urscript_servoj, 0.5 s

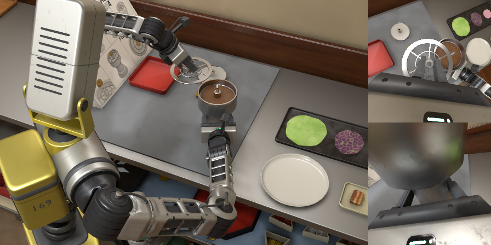R joints 58 10 -87 67 -138 -5 19, 552 158 82, 47 87 -17, 88 -47 0, 74. L joints 102 60 -90 116 -108 77 55, 503 238 262, 57 -3 -82, -5 -100 0, 21. Torso joints 424. Base. Camera -73 -859 1250, 31 63 -71, 88 -47 -3
servoj([1.0088, 0.1689, -1.5229, 1.1652, -2.4060, -0.0868, 0.3316]) # right
rq_move(83) # right
servoj([1.7888, 1.0511, -1.5668, 2.0265, -1.8779, 1.3377, 0.9660]) # left
rq_move(207) # left
set_torso([0.424])
set_base([0.000, 0.000, 0.0000])

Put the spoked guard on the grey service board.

servoj([1.0098, 0.1689, -1.5209, 1.1669, -2.4053, -0.0826, 0.3316]) # right
rq_move(106) # right
servoj([1.6701, 1.2789, -1.6998, 2.1791, -2.0887, 1.2129, 1.0902]) # left
rq_move(253) # left
set_torso([0.423])
set_base([0.000, 0.000, -0.0005])
